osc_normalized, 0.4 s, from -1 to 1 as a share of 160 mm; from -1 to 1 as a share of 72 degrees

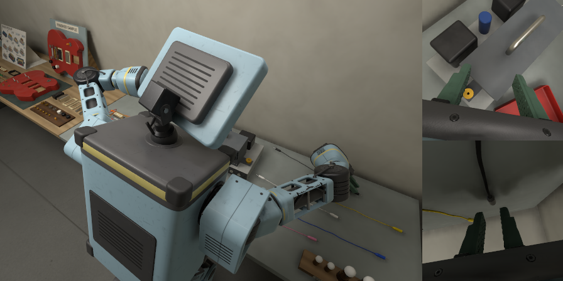R 596 -566 36, -2 -81 -58, 100 -3 1, 22. L 432 166 237, 34 -47 -81, -81 -58 0, 60. Base. Camera -203 -334 864, 60 39 -70, 54 -84 -1

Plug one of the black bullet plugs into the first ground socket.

[0.006, -0.021, -0.058, 0.006, -0.008, 0.001, 0.60, 0.000, 0.000, 0.000, 0.000, 0.000, 0.000, -0.09, 0.000, 0.000, 0.000]
